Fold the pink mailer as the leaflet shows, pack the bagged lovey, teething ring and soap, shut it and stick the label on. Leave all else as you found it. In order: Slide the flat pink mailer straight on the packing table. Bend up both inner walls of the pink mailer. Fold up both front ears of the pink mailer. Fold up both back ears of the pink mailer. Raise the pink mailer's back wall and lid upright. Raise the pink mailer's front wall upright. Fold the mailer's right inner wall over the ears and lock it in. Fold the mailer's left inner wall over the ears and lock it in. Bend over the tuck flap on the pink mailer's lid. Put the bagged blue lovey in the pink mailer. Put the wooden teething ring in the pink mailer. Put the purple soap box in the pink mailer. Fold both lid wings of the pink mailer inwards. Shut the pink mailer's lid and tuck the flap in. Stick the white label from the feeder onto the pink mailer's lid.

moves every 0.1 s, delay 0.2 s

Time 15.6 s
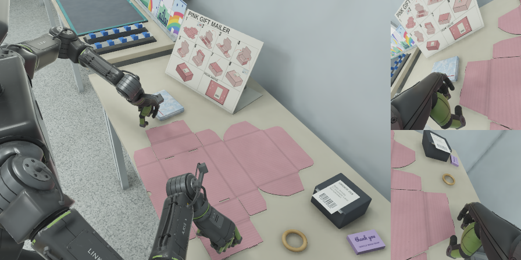C541 R511720386489599504594512467024t516520606i516574607m506543574r490540566l479539560e474666318 L456719513494599489462487409025t516481606i517426607m506456574r490460566l479461559e384649534

R500500498500500500500
hold
R499499500
R499504500 L500502497
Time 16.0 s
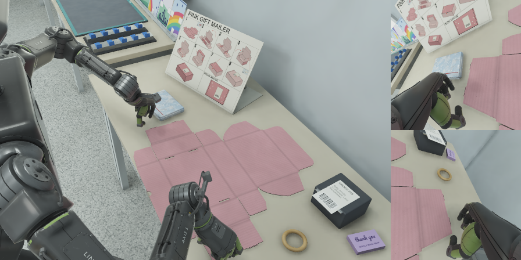C541 R511723382487599505592514464024t516520606i516574607m506543574r490540566l479539560e473665315 L453721516495599488464486408025t516481606i517426607m506456574r490460566l479461559e381649535

R498510500 L500508495499500500500
R498514500 L500512495
R499514500 L500513497
R499512500 L499511499
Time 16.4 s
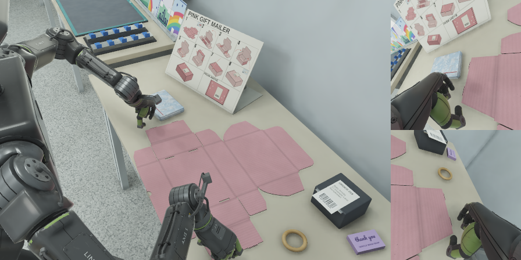C541 R511725383487599505592514464024t516520606i516574607m506543574r490540566l479539560e472666315 L453723515494599487465486408025t516481606i517426607m506456574r490460566l479461559e382650534

R499509500 L498509499
R499506500 L499506499
R499503500 L499504499
R499502500 L499502499
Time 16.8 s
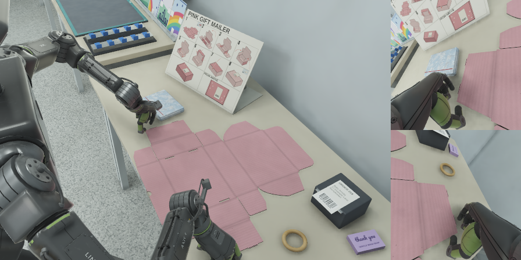C541 R510731383487599505592514464024t516520606i516574607m506543574r490540566l479539560e471668316 L453728514494599487465486408025t516481606i517426607m506456574r490460566l479461559e383652533

R499502500 L499501499
R499502499 L499501500
R499501499 L499501500
R499500500 L499501499
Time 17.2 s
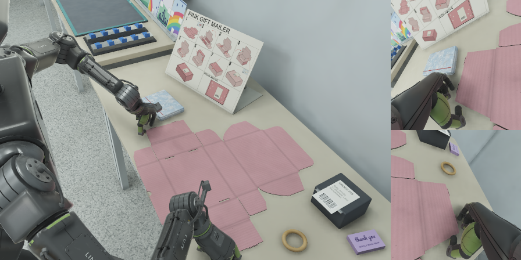C541 R510732383487599505592514464024t516520606i516574607m506543574r490540566l479539560e471669316 L453730514494599487465486408025t516481606i517426607m506456574r490460566l479461559e383653533

R499500500
hold
hold
hold
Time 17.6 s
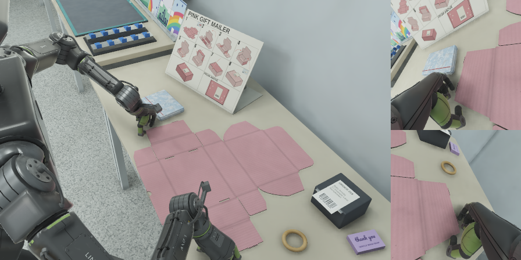C541 R510733383487599505592514464024t516520606i516574607m506543574r490540566l479539560e471669316 L453731514494599487465486408025t516481606i517426607m506456574r490460566l479461559e383654533

hold
R499500500 L499500500
R499501500 L499501500
R498502500 L499502499
R498502500i500500501 L499502499
L499502499
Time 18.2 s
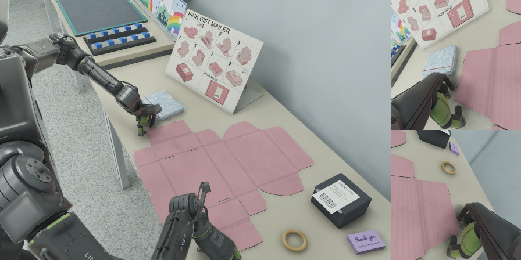C541 R510733383487599505592513464024t516520606i516574607m506543574r490540566l479539560e471669316 L453731514495599487465486408025t516481606i516426607m506456574r490460566l479461559e383654533

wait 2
Li500499501
R499502501500499501500i500501502 L500501498
R499501502 L501501497499500500500i500499502
R498501504 L502501495
R497502505 L502501495
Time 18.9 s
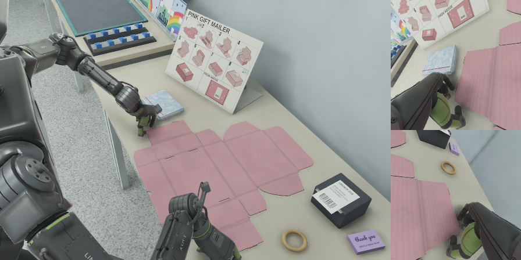C541 R510733383488599504592513464024t516520606i517574607m506543574r490540566l479539560e471669317 L453731514495599487465486407025t516481606i516426607m506456574r490460566l479461559e383654533

R497502504 L501501495
R497502505 L501501494
R497501505 L502502494i500500501
R497501505501499502500 L502501494i500501501
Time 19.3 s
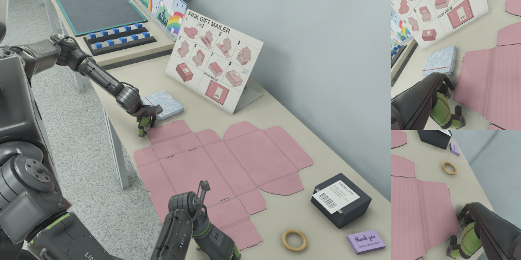C541 R510733384488599504592513464025t516520606i516575607m506543574r490540566l479539560e471670317 L454731513495599487465487407026t516481606i516425608m506456574r490460566l479461559e384654532

R497502505i500498501 Li500502501
Ri500497501
Ri501496501 Li501504500
hold
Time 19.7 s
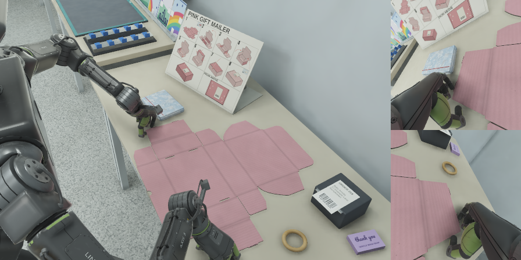C541 R510733384487599505592514463026t516520606i516577608m506543574r490540566l479539560e471670318 L454731512495599488466487407027t516481606i516423608m506456574r490460566l479461559e385655532

Ri501495500 Li501505500
hold
R497501505i501494500 L503500495i501506499
R497497505501498501500 L503496495498502500500
R497492506501497501500i501493499 L504492494498503500500i501507499
R497488506 L504487494
R496485506i502490497 L503484493i502509497
R495483508 L503483490i502510497
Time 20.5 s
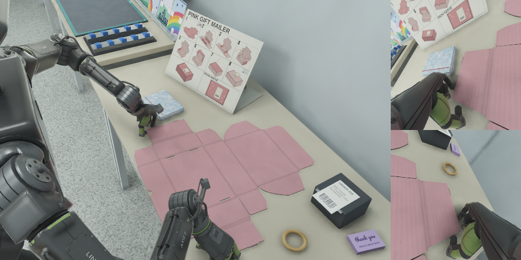C541 R510731385487599504592514464027t516519606i515579610m506543574r490540566l479539560e471670318 L454730512494599487465486407027t516481606i516422609m506456574r490460566l479461559e385654533

R494482510i502489496 L504482488i502511496
R493482513i502489496 L505481486i502512496
R491483515i502489496 L506482483
R490485516i502489497 L507485481i502511497
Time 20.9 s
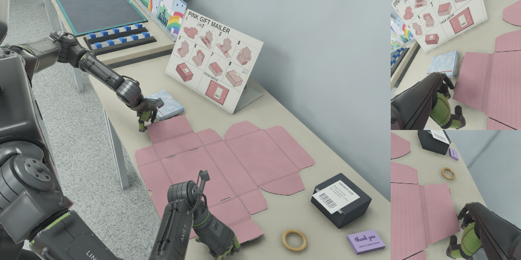C541 R509724386487599505592514464026t516519606i516578609m506543574r490540566l479539560e473668318 L455722511495599487465486407027t516481606i516422609m506456574r490460566l479461559e385652533

R490488515 L506488481i502511498
R492493511i501492499 L504493485
R494497508i501495500 L502497490i501505500
Ri500498501 L500499493i500502501
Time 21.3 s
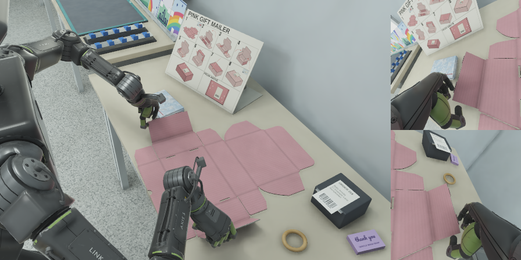C541 R507717391487599505593514465023t516519606i517571605m506543574r490540566l479539560e475669322 L458715506495599487464486408024t516481606i517429605m506456574r490460566l479461559e389651533

Ri500500502 Li500500502
Ri499502502m500501500 Li499498502
Ri499503501 Li499497501
Ri499504501 Li499497501
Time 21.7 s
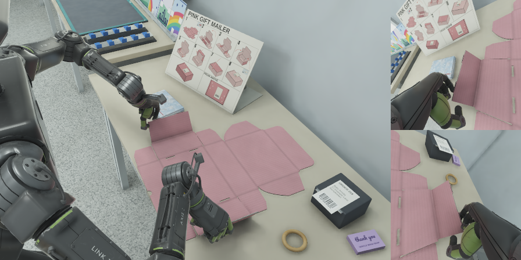C541 R506716393486599505593515466021t516519606i517568606m506543574r490540566l479539560e476669323 L458714504495599486464485408022t516481606i517432606m506456574r490460566l479461559e390651532

Ri500503500 Li500497500
Ri500503500 Li500498500
R501503496 L497503504
R506514485 L492514516501499499500i500499500e488498503
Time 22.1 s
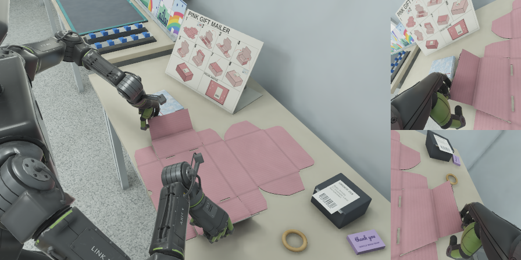C541 R506716393486599505593515466024t516519606i516573608m506544574r490540566l479539560e476669323 L458714503494599486463485408024t516481606i517427608m506456574r490460566l479461559e390651532

R507517477 L486517523
R502506477 L484505518
R487494485 L480494502
R463492496e495498491 L473492475
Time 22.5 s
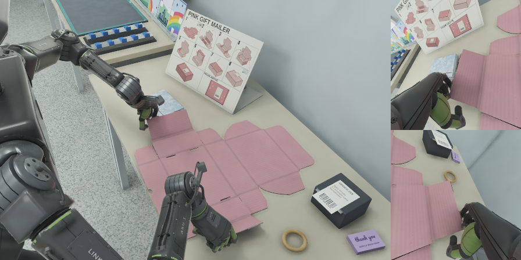C541 R508721388486599505593515466025t516519606i517575608m506544574r490540566l479539560e473668319 L455719509495599486464486408025t516481606i516425608m506456574r490460566l479461559e385651533

R447499508e496510504 L472499454
R447509522e497525520 L481509445
R459518527e497530528 L493518450
R476525519 L499525468
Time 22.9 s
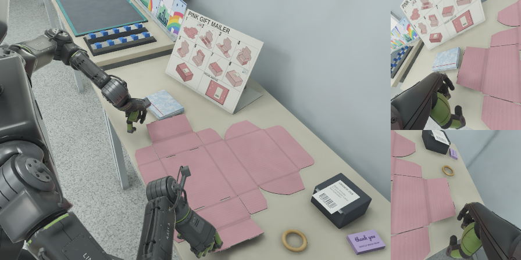C541 R494720386486599505593515466025t516519606i517575608m506544574r490540566l479539560e471668315 L445718501496599487464486408025t516481606i516425608m506456574r490460566l479461559e381652534

R489524509 L499523486
R495512503 L499512494
hold
hold
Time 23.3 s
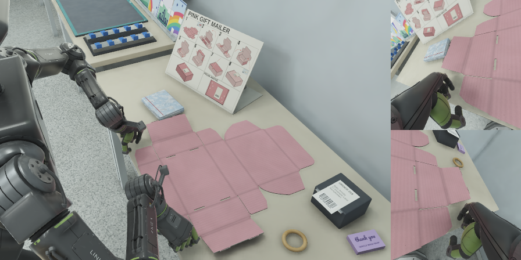C541 R483730394486599505593515466025t516519606i517575608m506544574r490540566l479539560e468678324 L443727486495599487464486408025t516481606i516425608m506456574r490460566l479461559e390662528

hold
hold
hold
R500499499 L499499500
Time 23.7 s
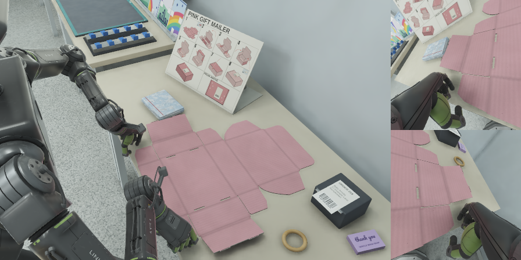C541 R482730394486599505593515466025t516519606i517575608m506544574r490540566l479539560e468678324 L443728486495599487464486408025t516481606i516425608m506456574r490460566l479461559e390662528

R500499499
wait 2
R500501501 L500501501
R500505505 L502505502
R499507507 L503507502
R499505505 L502505501
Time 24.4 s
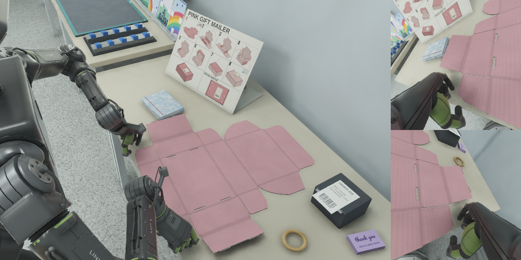C541 R482730394486599505593515466025t516519606i517575608m506544574r490540566l479539560e468678324 L443729486495599487464486408025t516481606i516425608m506456574r490460566l479461559e390662528

R499503502 L500502499
R498502500 L500501498
L500501498
R497501502 L500502498
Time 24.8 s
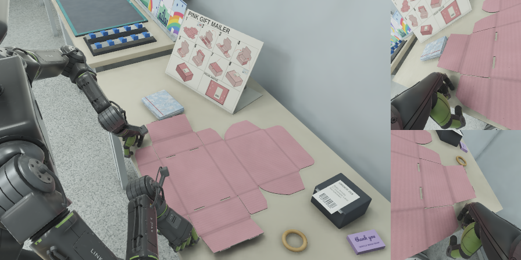C541 R483733397486599505593514466025t516519606i517574607m506544574r490540566l479539560e468680326 L444731486495599487464486408025t516481606i516425608m506456574r490460566l479461559e390663527

R497501503i499500501 L500501497
R496501504 L501501495
R496501504 L501501495
R497501504i500500501 L501501495
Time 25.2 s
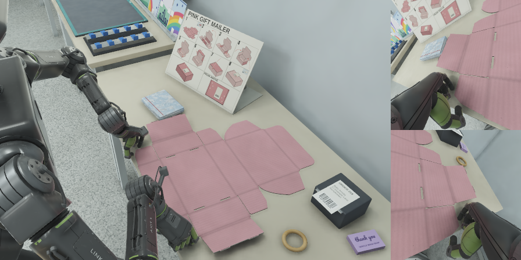C541 R482733397487599505593514466025t516519606i516575607m506544574r490540566l479539560e468680327 L445731486496599487464487408025t516481606i516426607m506456574r490460566l479461559e391664527

R497501504 L501501495
R497501505i500498501 L501501495
Li500503501
Ri500496501
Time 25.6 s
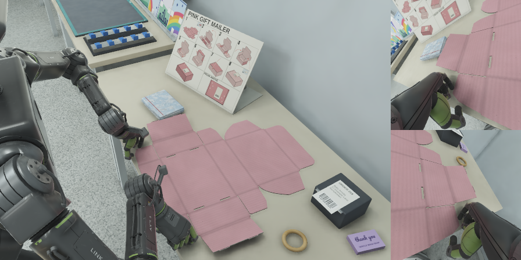C541 R482733398487599505593514465026t516519606i516577607m506544574r490540566l479539560e468681328 L445731485496599488465487407026t516481606i516424607m506456574r490460566l479461559e392665526

Li500504501
Ri501495501 Li501505501
hold
Ri501494500 L502501496i501505500
R498500506501499502500 L502500494498502501500i501506500
R497498507i501494500 L503498494
R497495507502499501500i501493499 L503495494
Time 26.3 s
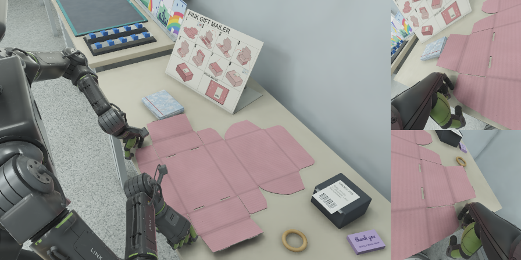C541 R482732398487599505593513465026t516519606i516577608m506544574r490540566l479539560e468681328 L445731485496599488465487407026t516481606i516423608m506456574r490460566l479461559e392665526

R497492506502497501500 L503491494498503500500i501508498
R496487505501494501500i502490497 L502487493498507500500
R495484505501489500500i502489496 L501483492499511499500i502511496
R493482506501484500500i502488496 L501481491499516499500i502512496
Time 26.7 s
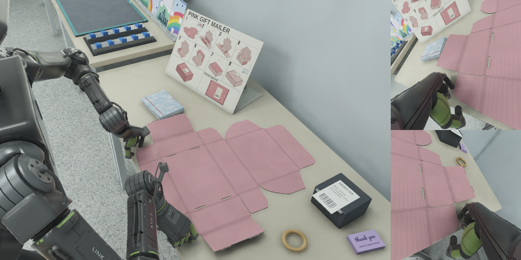C541 R482731399486599505592515465027t516519606i515579610m506544574r490540566l479539560e468681329 L446729484494599487464486408028t516481606i515421610m506456574r490460566l479461559e393664526

R492481508501480501500i502487496 L502480489498521499500i502513495
R491482511501477501500i502487496 L503481486498524499500i502513495
R489483514501475501500i502487496 L504483483498525500500i502513496e502486505
R489486514501475501500 L504486482499524500500e504487504
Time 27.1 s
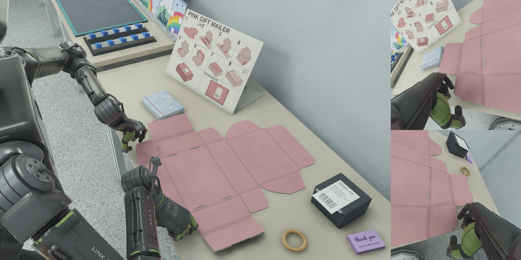C541 R481723399486599502597514482027t516519606i516578608m506544574r490540566l479539560e471677327 L445721484492599489447486416027t516481606i516422608m506456574r490460566l479461559e391659529

R488489515500475502500 L504489481499524500500i501505501
R489491515500476501500i500498501 L505491482499524501500i500501502
R491492516500477500500i500502502e509491503 L506491483499523500500i499498502
R492495516500477500500i499504502 L506494483500523499500i499497502
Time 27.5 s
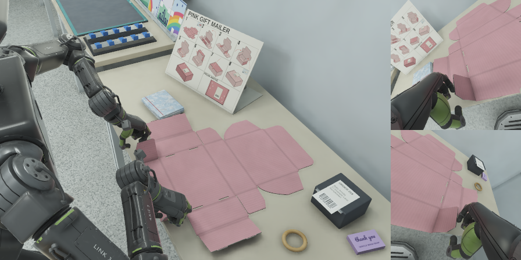C541 R478716405486599498597515518021t516519606i518566604m506544574r490540566l479539560e474673326 L448715477489599491421486440021t516481606i518434604m506456574r490460566l479461559e392654531

R492498517500477500500i499505502 L507497483500523499500i499496502
R492501517500478500500i499505502 L508501483500522500500i499496501
R493504517501478500500i499505502 L509504484500522500500i499496501
R494507516501479500500 L508507485499521499500i499496501e508497498
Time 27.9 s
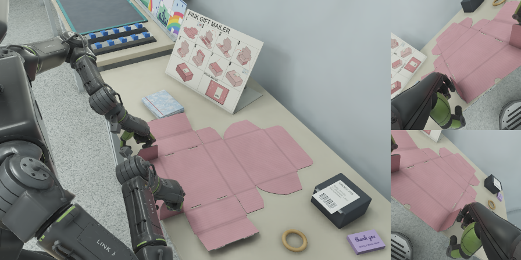C541 R475714412487599493585514550022t516519606i517569606m506544574r490540566l479539560e478670328 L451713470486599495405486471023t516481606i517431607m506456574r490460566l479461559e394651531

R494510515500483500500i499503501 L507510485499517499500i500496500
R494514514500491500500 L506513486500509500500i500497500
R494516512i500502500 L504516488
R495517509i500501500 L502517490
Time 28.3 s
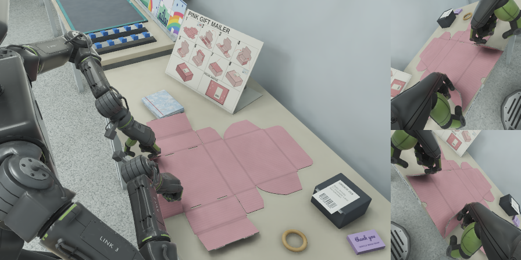C541 R472718419490599490566514574025t516519606i516574608m506544574r490540566l479539560e479670331 L455716463486599499401486501025t516481606i516426608m506456574r490460566l479461559e398651530

R496517506 L501517493
R497516503 L501517496
R498513502i500500499 L500514498
R499509501e500501501 L499509499i499500500
